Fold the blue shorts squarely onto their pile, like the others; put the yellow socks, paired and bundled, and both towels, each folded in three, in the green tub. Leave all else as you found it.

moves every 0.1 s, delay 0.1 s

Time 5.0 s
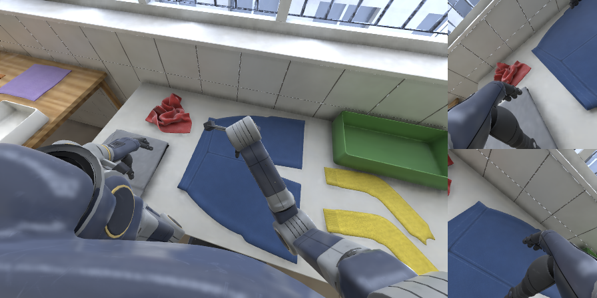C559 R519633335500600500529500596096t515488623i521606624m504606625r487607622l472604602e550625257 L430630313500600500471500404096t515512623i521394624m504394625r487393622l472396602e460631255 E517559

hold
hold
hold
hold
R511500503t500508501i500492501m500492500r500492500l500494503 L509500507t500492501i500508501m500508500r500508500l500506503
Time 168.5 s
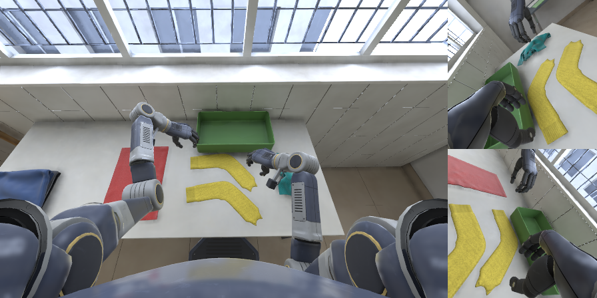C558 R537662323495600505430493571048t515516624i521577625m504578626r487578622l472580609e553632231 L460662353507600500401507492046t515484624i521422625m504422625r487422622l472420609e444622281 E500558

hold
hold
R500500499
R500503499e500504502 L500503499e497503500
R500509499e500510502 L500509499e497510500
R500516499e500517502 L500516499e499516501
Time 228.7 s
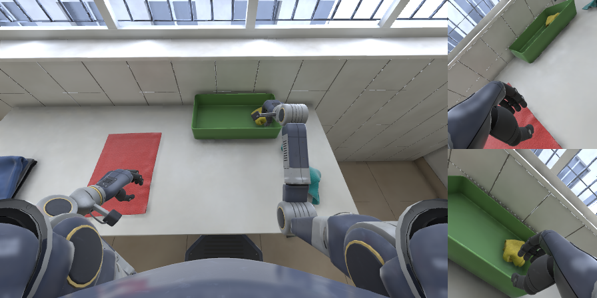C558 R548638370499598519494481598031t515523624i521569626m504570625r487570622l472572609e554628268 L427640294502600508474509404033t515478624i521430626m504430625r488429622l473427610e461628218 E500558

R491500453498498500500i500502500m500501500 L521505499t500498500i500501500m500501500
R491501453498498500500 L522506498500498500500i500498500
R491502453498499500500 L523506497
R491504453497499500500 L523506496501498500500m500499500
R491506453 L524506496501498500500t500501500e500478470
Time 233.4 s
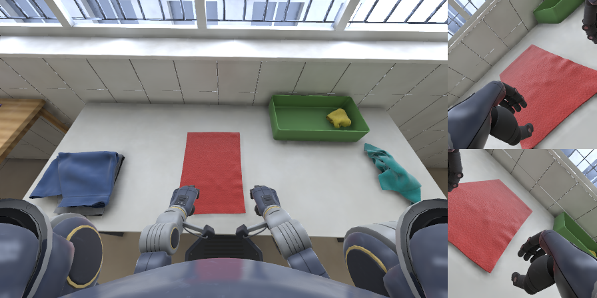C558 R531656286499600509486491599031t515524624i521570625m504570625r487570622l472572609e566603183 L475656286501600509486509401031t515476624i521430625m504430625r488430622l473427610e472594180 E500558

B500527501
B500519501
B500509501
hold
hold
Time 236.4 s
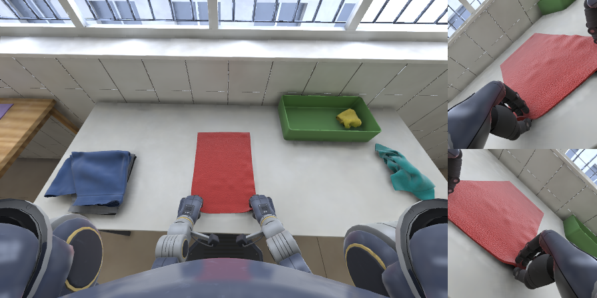C558 R531673286497599517485483597007t515534624i521554626m504556626r487556622l473555609e560602183 L477673286502599517488517402007t515466625i521444626m504444626r488447622l472442610e466597182 E500558

Rt500505500i500493498m500494499r500494500l500495500 Lt500494499i500506499m500506499r500505499l500506499
Rt500506500m500493499r500494500 Lt500493499i500507498m500507499l500506499
Rt500507500m500492499 Lt500493500m501507499
Rt500508500 Lt500498500i500501500m501503499
Rt499509499m501498499 Lt501484495i499506498m501507497
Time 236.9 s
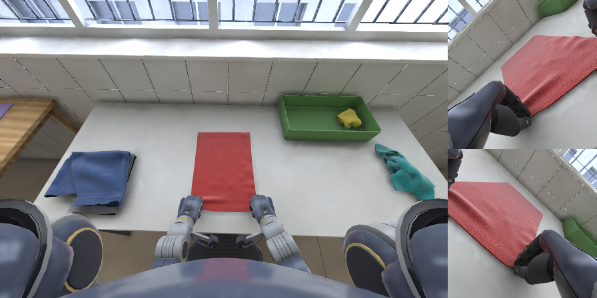C558 R531673286497598518485481597000t516537626i521548625m503550627r487547622l472549610e560602183 L477673286502598519487519403000t515464626i521452625m504448627r488453621l472451609e465597182 E500558

Rt500509499i500499500m501498499 Lt502472488i498513494m501511494
Rt501516494i499493498m501495498 Lt504465482i498517491m501513493
Rt502528488i498485494m501491496
Rt504537481i497479490m501490494 Lt504468484i497513493
Rt505534483 Li498514493
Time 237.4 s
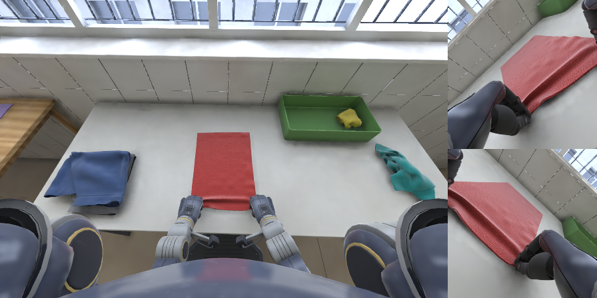C558 R531673286497598519485481597000t514544625i521551626m505546625r487547622l472549610e559602182 L477673286503598519487519403000t514460624i521455624m501449626r488453621l472451609e465597181 E500558

hold
hold
Rt505531484
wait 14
Le497502500
Le492503500
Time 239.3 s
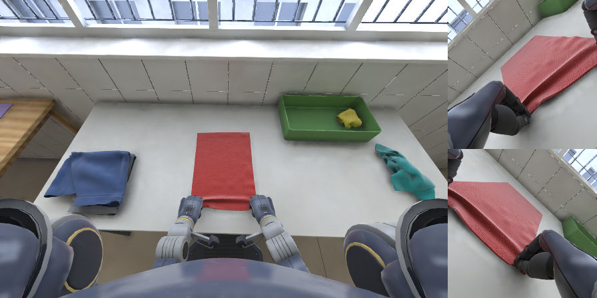C558 R531673286497598519485481597000t514547624i522550626m504546625r487547622l472549610e559601182 L477673286503598519487519403000t514460624i521454624m501448627r488453621l472451609e465597181 E500558

Le489504500
R500504499t505530485i496481491m501492496r500501500 L498503499t505469485m504511495e488504501
R501501498t503517492i498491496m500501499r500507500l499506501 L499500498t504481491i500502499m503505496r499496501l498494501e491501499
R501498498t501492500i499506500m501513501r498520502l498515501 L499497498t502502498i500490501m501491499r499486501l499485501e495498498
R500497498t501478501i499518500m501520501r499518500l500520500 L499496498t500517501i501479501m501487499r499475502l500478501e498497498
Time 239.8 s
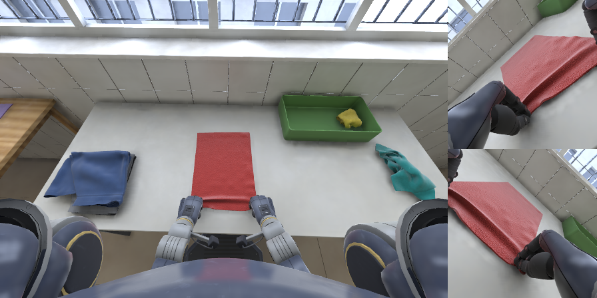C558 R531673286497598518485482597000t514548624i523552626m503548624r487551622l472553610e559601182 L477673285502598518487519403000t514459624i521452625m503446627r487451622l471448609e460598180 E500558

R500497498t501477501i499518499r501515500l501513499 L499497499t501520501i500479500m501484499r500481501l502484500e500497499
R500498498i499513499m501513500r502508499 L500498499t500515501m501489499r501490499l501492499e501498499
R500498499t500491500i499505500l501504499 L500498499t500505500i499495500m500495499l501497499e501498499
R500498500498500500500t500494500 L500498500497500500500i500499500e499502501
R500499500495500499500t500497500m500501500l500503500 L499499501495500501500m500501500e498506504
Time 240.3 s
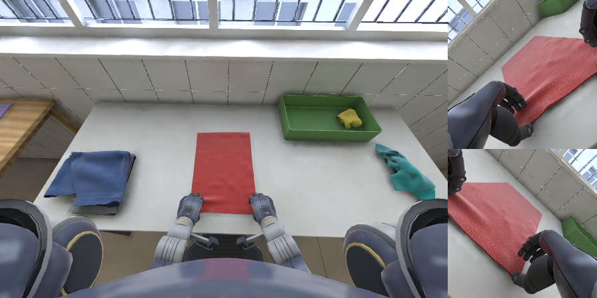C558 R532671285497598517485482597031t515524624i521570625m504570625r488570622l473570609e559600181 L477671284502598517487518402032t515477624i521430625m504429625r488429622l472428609e459596179 E500558

R501499501492500499500t500501500 L499499503492500501500
R501499501490500499500 L499499503490500501500
R501499502489500498500 L500499502489500502500
R501500502489500498500 L499500502490499502500
R500500502490500498500 L499500503490500501500
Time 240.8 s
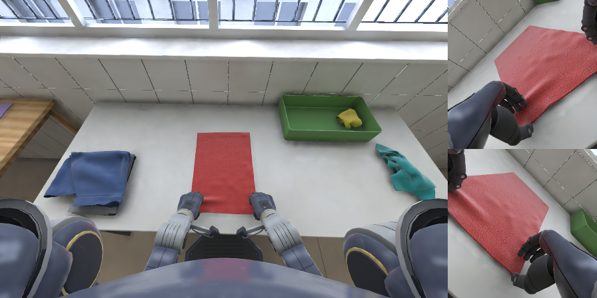C558 R532671284500600501485499599032t515524624i521570626m504570625r488571622l472573609e564606186 L477671285500600501487501401031t515477624i521430625m504430625r488429622l473428609e459602183 E500558

R499501501491500499500 L500502502491500501500
R499504500493500499500 L500504501493500501500
R500506499496500499500 L500506499496500500500
R500505496 L500504495498500500500
R500503493 L500502490
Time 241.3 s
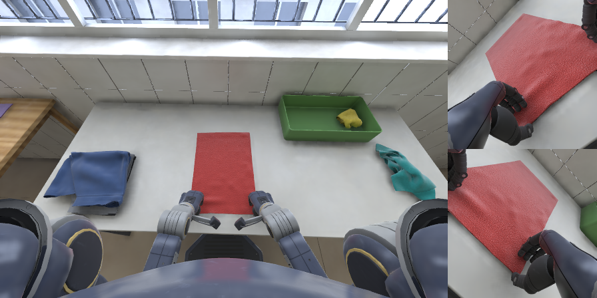C558 R532672284501599489485512598032t515524624i521570626m504570625r488571622l472573609e564612192 L477672284498599488487488402031t515477624i521430625m504430625r488429622l473428609e460609189 E500558

R501502490i500499500 L500501487
R501502490 L500501488
R500500494500500500500 L500499493501500500500m500500501
R500497498502500500500 L500496498502500500500
R500494500503500500500 L499493501503500499500
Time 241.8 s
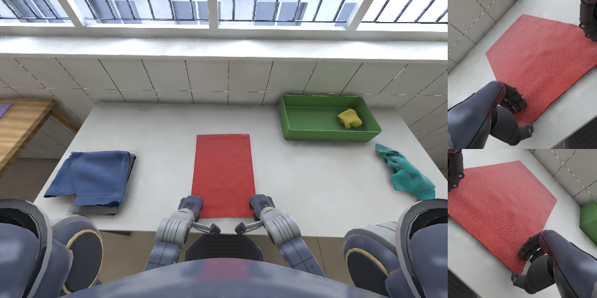C558 R532672281501599489485511598031t515524624i521570626m504570625r488571622l472573609e564609189 L477672280498599489487489401031t515477624i521430625m504430625r488429622l473428609e460604185 E500558

R500492502504500501500 L500491503504500499500
R499494504504500501500 L500495504504500500500
R499498505503500501500 L500498505504500500500
R500500507503500500500 L499500507503500499500
R500501508503500500500 L499500509503500499500
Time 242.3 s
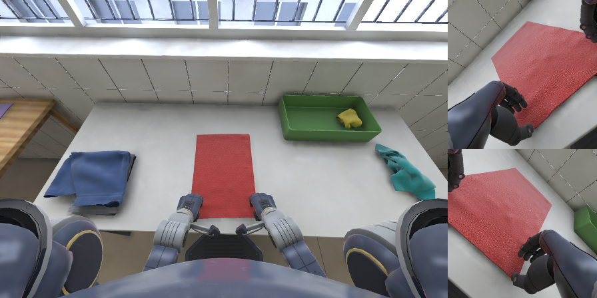C558 R532669283500600496485504599031t515524624i521569626m504570625r488571622l472573609e565607187 L477669282499600496487496401031t515477624i521430625m504430626r488429622l473428609e459602183 E500558

R500500509503500501500 L500500510503500500500
R500500510503500501500 L500500510503500500500
R500500509503500500500 L500500509503500500500
R500500506502500500500 L500500507
hold
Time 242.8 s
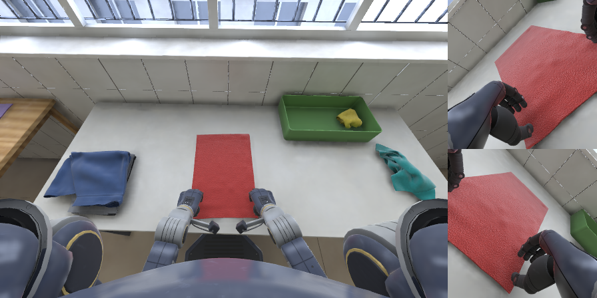C558 R532670288500600501485499599031t515524624i521569626m504570625r488571622l472573609e564609189 L476669287499600501487501401031t515477624i521430625m504430626r488429622l473428609e459605185 E500558

hold
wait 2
R498500498 L500501498
R496501496 L499501495
R495503493 L499503493
R494504492 L499504493
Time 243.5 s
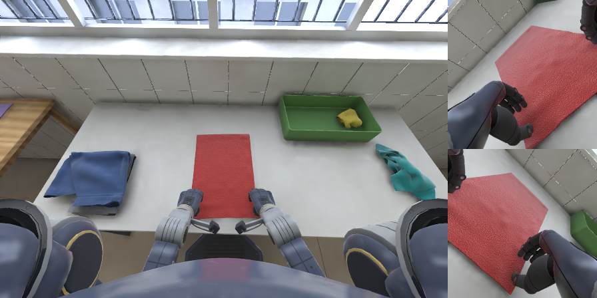C558 R531670287499600502485498599031t515524624i521569626m504570625r488571622l472573609e564609188 L476670287499600501487501401031t515477624i521430625m504430626r488429622l473428609e459605185 E500558

R496506494499500500500 L500507494
R499508496 L500508496499500500500
R500508498 L500508498
R500506499 L500506499
R500505499i500501500
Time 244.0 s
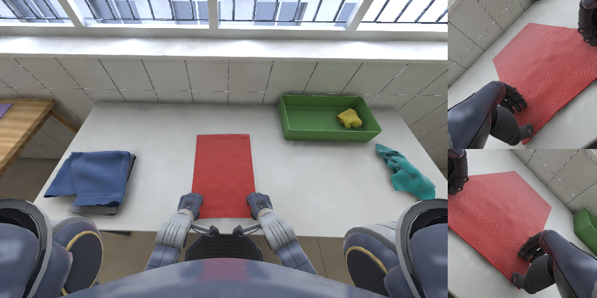C558 R530673285499600501485499599031t515524624i521569626m504570625r488571622l472573609e563608187 L476673284499600501487501401031t515477624i521430625m504430626r488429622l473428609e459603184 E500558

L500503499
Lm500500499
hold
Rt500504500i500496500m500497501r500495500l500496500 Lt500496500i500503500m500505500r500504500l500504500
R500504500t500505500i500495500m500496500r500494500l500495500 L500503501i500504500m500504500r500505500l500505500
R500504502i500495500m500495500r500494500l500495500 L500503502t500496500i500504500m500504500r500505500l500505500
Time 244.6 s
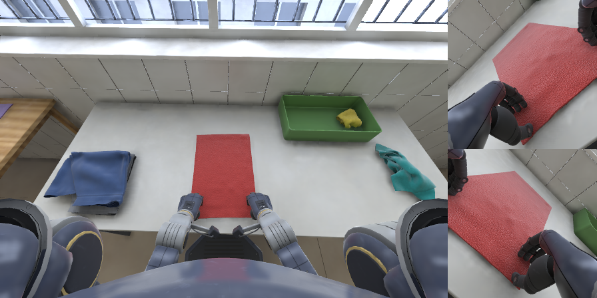C558 R530673285499600501485499599029t515524624i521568625m504569625r488568622l472570609e563608187 L476673284499600501487501401028t515475624i521431625m504432625r488431622l472430609e459603184 E500558

R500505503t500505500i500495500m500495500r500494500l500495500 L500503503t500496500i500504500m500505500r500505500l500505500
R500504503t500505500i500495500m500496500r500494500l500495500 L500503503t501496500i500504500r500505500l500505500
R500504503t500505500i500495500m500496500r500494499l500495500 L500503503t501496500i500504500m500504500r500505500l500505500
R500505503t500505500i500494500m500496500r500494499l500495500 L501503503t500496500i500504500m500504500r500505500l500505500
R500505503t501506500i500494500m500496501r500494500l500494500 L501503503t500495500i500504500m500504500r500505500l500505500
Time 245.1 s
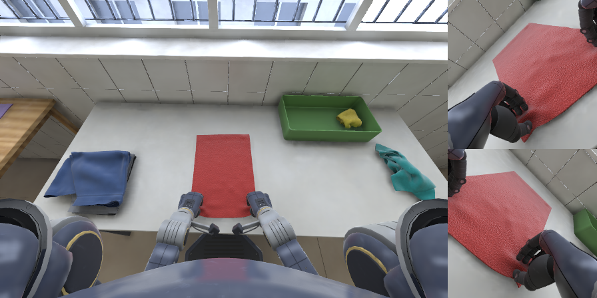C558 R529673287499600501485499599016t514530625i521560626m504561625r488559622l472562609e563609189 L476673286500600501487501401017t515471624i521438625m504439625r488439622l472438609e459605185 E500558

R500505503t501507500i500494500m500496501l500494500 L500503503t500495500i500504500m500504500r500505500l500505500
R500505502t501508499i500494499m500496500r500495500l500494500 L500503503t501495500i500504500m500504500r500505500l500505500
R500505502t500508499i500494499m500495500r500495500l500494500 L500503503t501495500i500504500m500504500r500505500l500505500
Rt500503499i500494499m500495500r500495500l500494500 Lt500495500i500504501m500504501r500505500l500505500
Ri500499500m500495500r500496500l501495500 Lt500495500i500504501m500504501r500506500l501505500
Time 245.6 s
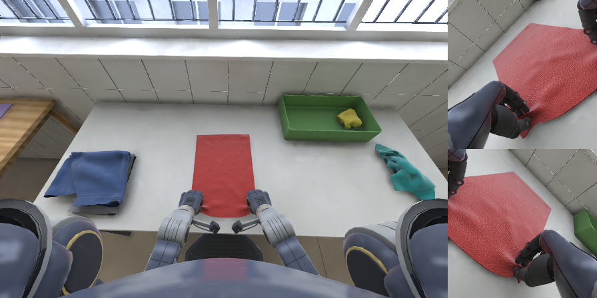C558 R529673288499600501485499599005t515534625i521553626m504554625r488550622l472553610e563611190 L477673288500600501487501401004t515465625i521445625m504445625r488447622l472446609e459606187 E500558

Rm500495500 Lt500494500i500505500m500505500r500505500l501504500
Rm500495500 Lt500497499i500507498m500506499
Rt501509498i500496499m500499499 Lt501494499i500504499m500502499
Rt502522493i499490496m500496497 Lt502481494i499509497m501505497
Rt504533486i499484493m501493495 Lt503469488i498515494m501508496
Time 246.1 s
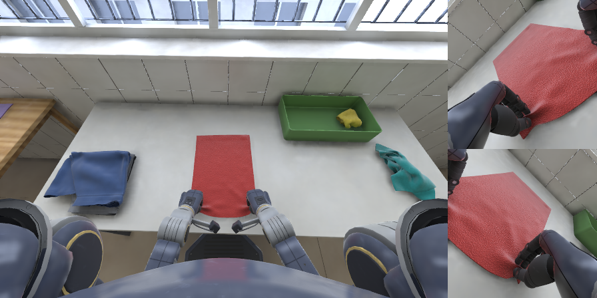C558 R529673288499600501485499599003t515533625i521552626m504551625r488547622l473549610e563611190 L477673288500600501487501401001t515465626i522448626m504448626r487452622l473451609e459607187 E500558

Rt504535483i499482491m501491495 L500504499t505462482i497519491m501510495
Rt504534484i498482492 Lt504462482i497519491m501511495
Ri497483492
hold
Ri499482492 Lt504463482i497520491
R500503499 L500502500
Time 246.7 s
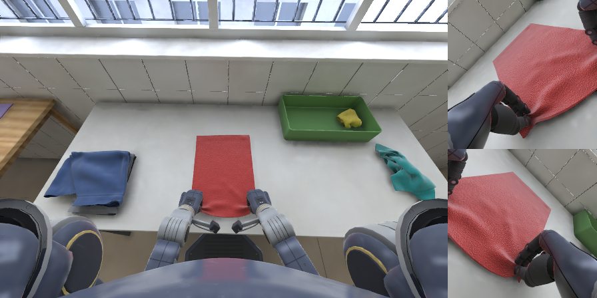C558 R529673288499600502485498599000t515536624i521551625m504552625r488547622l473549610e563611190 L477673288500600501487501401000t515463626i522448626m505448626r487453622l473451609e459606187 E500558

R500498500497500499500 L500497501497500500500
R500492503494500499500m500490495 L500491503495500501500
R499484507492500499500 L501483507492500501500
R499479510490500498500t505534484 L501479510490500501500
R499478513489500498500i500481491 L501478514489500501500
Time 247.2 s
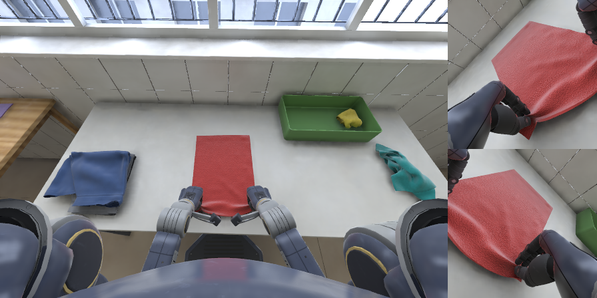C558 R529668289501600492485508599000t514537624i520551626m503551625r488547622l473549610e562614194 L477667289499600492487492401000t515463626i521448626m505449626r488453622l473451609e460610190 E500558

R499479517488500498500 L500480517488500501500
R499482520487500498500 L500482520487500501500
R499485522486500498500 L500485522486500501500t505462482
R500489523486500498500 L500489523486500502500
R500492523486500498500 L500492523486501502500
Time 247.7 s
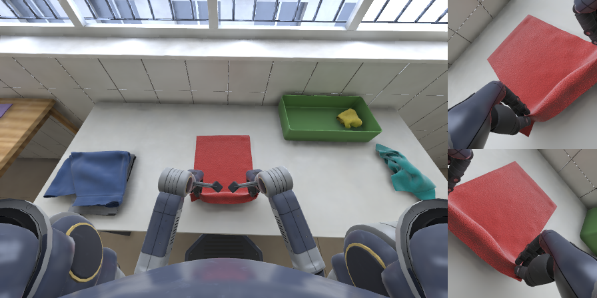C558 R529658299504595469486531594000t514537624i519551626m503551625r488547622l473549610e557629220 L477658298496595469488469406000t515463626i521449626m505449626r488453622l473451609e457628217 E500558

R499494524486500498500 L499494524486501502500m500511494
R499494524488500498500 L498495523487500502500
R500496519491500498500m502489495 L499497519490499501500
R500499512494500499500 L501498512494499500500
R500499504497500500500 L501499505497500500500
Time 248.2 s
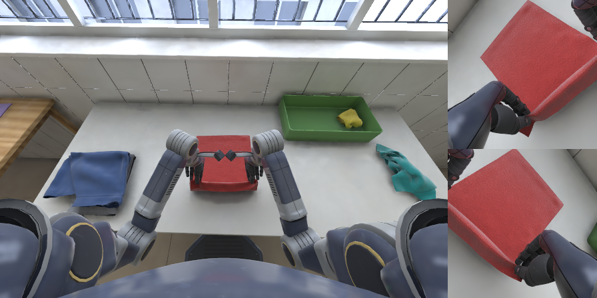C558 R529655309508586449488552585000t515537624i519552626m503551625r488547622l473549610e556633249 L477655309493585449489448415000t515463626i521449626m506449626r488453622l473451609e441632253 E500558

R501499500
hold
hold
hold
hold
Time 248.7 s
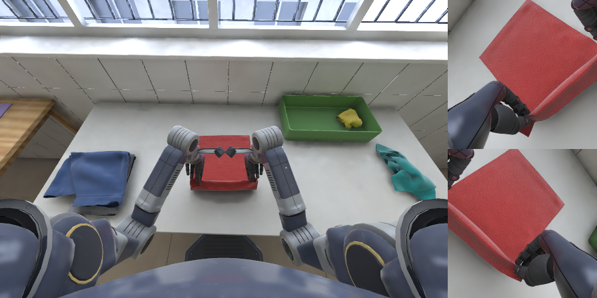C558 R529655310507585447487553584000t515537624i519552626m503551626r488547622l473549610e556632252 L477655310493585447489447416000t515463626i521449626m506449626r488453622l473451609e439631257 E500558

R500501504499501500500 L500501503499499500500
R500501509497503500500 L499501508497497500500
R500503516494504499500 L499503515495496500500
R500505520493505499500 L499505519493495500500
R500506521493506499500 L499506520493494500500
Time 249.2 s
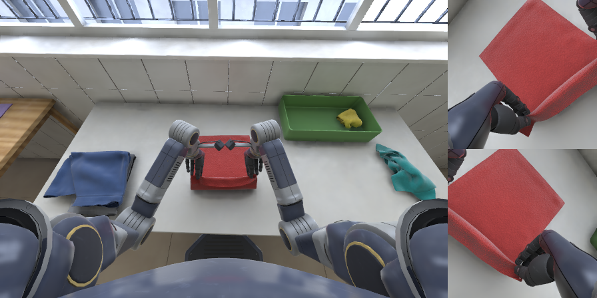C558 R529656316506581442492558581000t515537624i519552626m503551626r488547622l473549610e555631258 L477656315495581442493442419000t515463626i521449626m506449626r488453622l473451609e438629262 E500558

R500507520493506500500 L499506518493494501500
R500508518494506500500 L499507517494494501500
R500508517495505500500 L499509517495495500500
R500510516496504500500 L499511516495496499500e498490518
R501512516496503500500 L500512515496496500500
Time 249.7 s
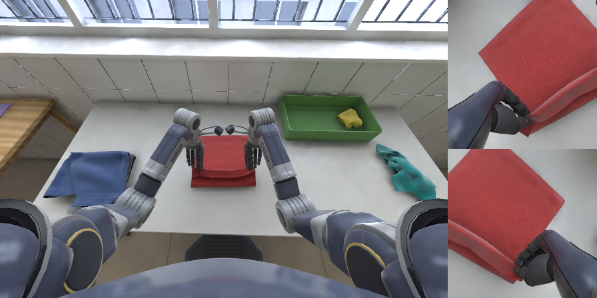C558 R529660326499573432500568573000t515537624i519552626m503552626r488547622l473549610e554627271 L477660325501573432501432427000t514463626i521449626m506449626r488453622l473451609e438625275 E500558

R501514515497503500500 L499514515497496500500
R500515514497503500500 L500515514497497500500
R500513510498503500500 L500513510498498500500
R501509506499502500500 L499509507499498500500
R501504502
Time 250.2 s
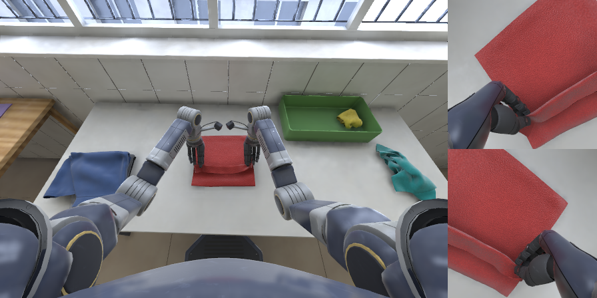C558 R529668333495568427504573568000t515537624i519552626m503551626r488547622l473549610e553623278 L476668332505568427505427432000t514463626i521449626m506449626r488453622l473451609e439620282 E500558

R500500500500500500500 L500500500500500500500
hold
hold
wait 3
L500499498
hold
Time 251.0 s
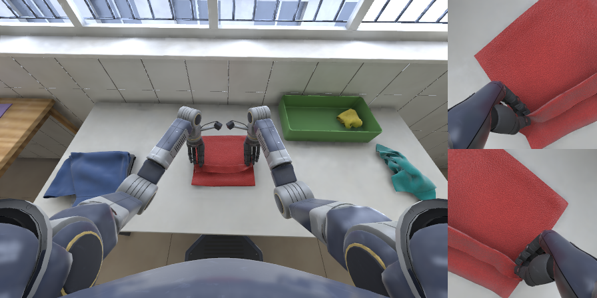C558 R529668334495568427504573568000t515537624i519552626m503551626r488547622l473549610e553623279 L476668333505568427506427432000t514463626i521449626m506449626r488453622l473451609e439620283 E500558

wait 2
Rt504529487i500485493m502493496r499503500l499503500 Lt504467485i499516493m499508496r500497500l499498501
R500499499t502509495i501502499m501507499r499510501l497515502 L501499499t502489495i500496500m498493499r499486502l497487502
Rt500485500i502520500m501520500r499527502l498527501 Lt502514499i502479500m498475501r499474502l498474501
Rt500474501i502523500m500522500r500528501l501527499 L500498499t503525500i502475500m499474501r500474500l500476500
R500499499t500473501i501520500r501518499 Lt501527500i502480499m499483499r501485499l502481498
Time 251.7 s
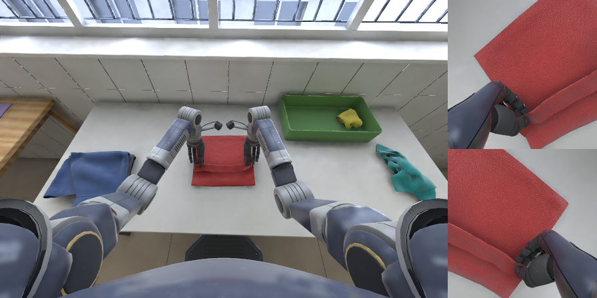C558 R529668334495568427504573568007t515537623i520558626m504560625r486559623l470564611e553623279 L477668332505568427506427432006t514462624i519442626m505439626r487439624l470437611e439620283 E500558

Rt500486500i500513500m500512500r501508498l502509498 Lt500514499i501488499m500491498r501492498
Rt500497500i500506500m500510500r501505499 L500500499t500504499r500495499l501494499
Rm500509500l500502500 Li500498500m500494500r500496499
Rt500501500m500508500
Rm500508500 Lm500495500
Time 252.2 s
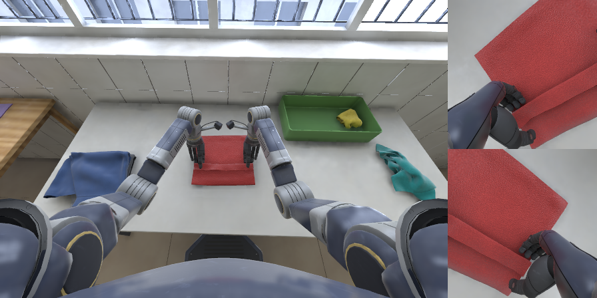C558 R529668334495568427504573568050t515513625i521579626m504577625r488581622l473583609e553623280 L477668333505568427506427432051t515487624i521420625m504422625r487420622l472417609e439620283 E500558

Ri500502499
Rm501508501 Lm500495501
R500501499m501508501
R500500499m500508501 L500500500
Rm500508501 L500499500m499495501
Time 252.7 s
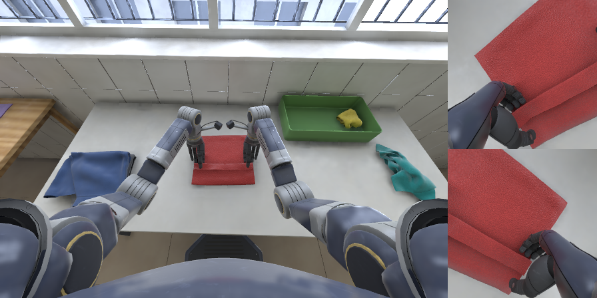C558 R529667334495569427504573568052t515513625i521581625m504580625r488581622l472583609e553623280 L477668333505568427506427432052t515487624i521420625m504420625r487419622l472417609e439620283 E500558

R500500499i500500501
L500499499
Lm500496500
R500499500501500500500i500499500 L500498500501500500500
R500496501504499500500 L500495502504501500500
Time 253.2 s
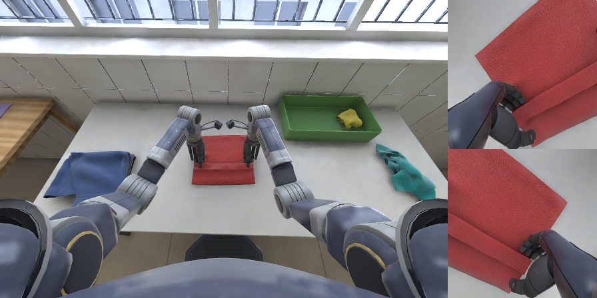C558 R529667334495569427504573568053t515513624i521581626m504582625r488581622l472583609e553623280 L477667333505569427506427432053t515487624i521420625m504418626r487419622l472417609e439620283 E500558

R500493502508497500500m500504500 L500493504509503500500m500498500
R500490502512496500500m500501500 L500490504512504501500m500502500
R500489501515496500500m500496500 L501489503514504501500m500504500
R500490500515497500500m500494500 L501489501515504500500
R500491498515497500500 L501491498515504500500
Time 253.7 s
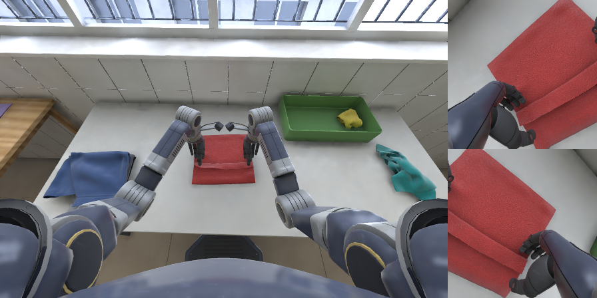C558 R529663336499582443500557582054t515513624i521580626m504584626r488581622l472583609e554626274 L477663335501582442502442418053t515487624i521420625m504418626r487419622l472417609e437622279 E500558

R500492498515496500500 L500492498515503500500
R500492497515496501500 L500493497515504499500
R499493496514496501500 L500493496515504499500
R500494495514496501500 L501494495514504500500
R500495494515497501500 L501494495514504500500
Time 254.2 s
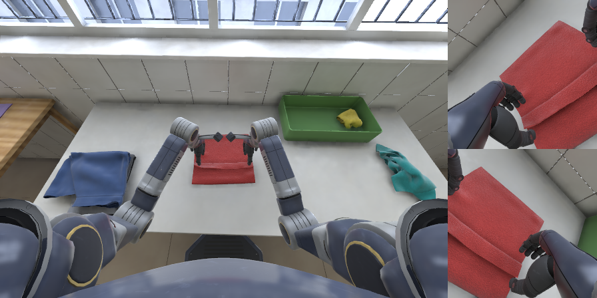C558 R529659336502595468493532594052t515513624i521580626m504581626r488581622l472583609e555630261 L477659336499595468495468405052t515487624i521420625m504419626r487419622l472417609e437628266 E500558

R500496495513497501500 L500495495513503499500
R500497495510497501500 L500497495510502499500
R500498497506499500500 L500499497506501500500
R500499499502500500500
R500500500 L500500499
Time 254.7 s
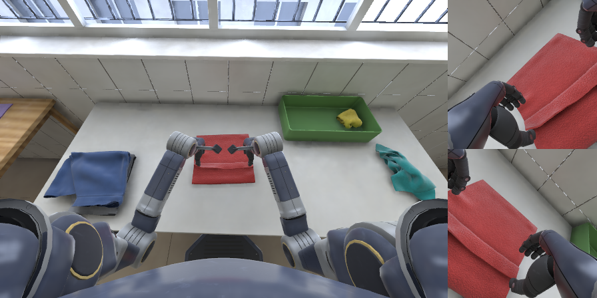C558 R529658335502599486489514598052t515513624i521580626m504581626r488581622l472583609e556633249 L477658335498599486491486401052t515487624i521420625m504419626r487419622l472417609e441632252 E500558

hold
hold
R498502496503500500500 L502501496503501500500
R496504494506499501500 L503504494506501499500
R494507492509498501500 L505508492509501499500
